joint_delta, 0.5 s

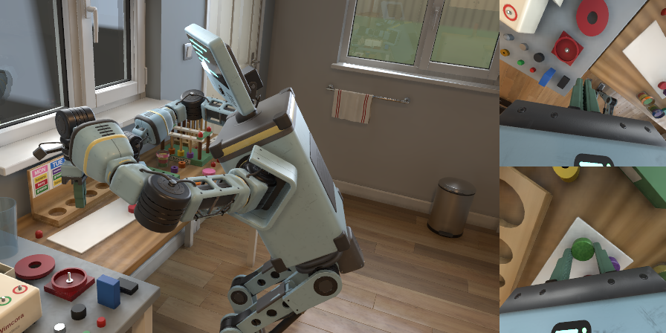R joints 129 25 -113 87 -83 71 -62, 564 -135 31, 1 -1 -100, -86 -52 0, 41. L joints 145 63 -92 97 -77 108 -135, 494 389 273, 0 1 -100, 17 -99 -1, 3. Torso joints 341. Base. Camera 0 1343 832, 8 -92 -39, -99 -12 9

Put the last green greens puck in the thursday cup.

R556508511515543538494496 L502499501499501502500504 T498 B500500500
